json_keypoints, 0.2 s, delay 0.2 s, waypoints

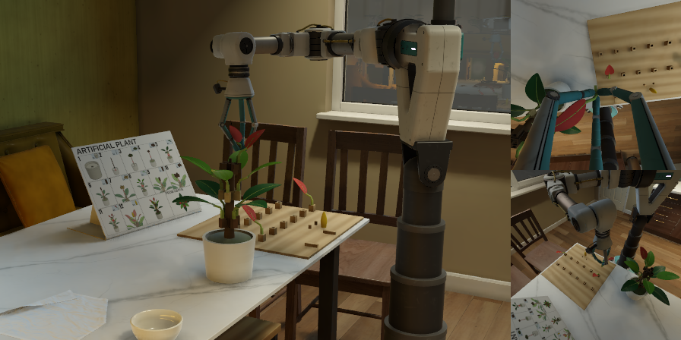R 431 -329 294, -2 6 -100, -96 -28 0, 4, tips 0 -8 199, 8 5 199, -6 4 199. Base. Camera 656 1736 698, -13 -97 -22, -99 13 1
{"arm": {"points": [433.4, -336.5, 413.5, 442.5, -326.2, 293.7, 419.5, -332.8, 293.8], "thumb": [0.0, -8.3, 198.8], "index": [8.0, 4.7, 199.2], "middle": [-6.3, 4.2, 199.0]}, "base": [0.0, 0.0, 0.000]}

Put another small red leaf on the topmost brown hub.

{"arm": {"points": [453.4, -295.4, 436.3, 459.3, -285.3, 316.4, 441.6, -294.7, 316.4], "thumb": [0.0, -4.4, 197.8], "index": [1.3, -0.4, 196.3], "middle": [-2.0, 1.1, 197.2]}, "base": [0.0, 0.5, 0.000]}
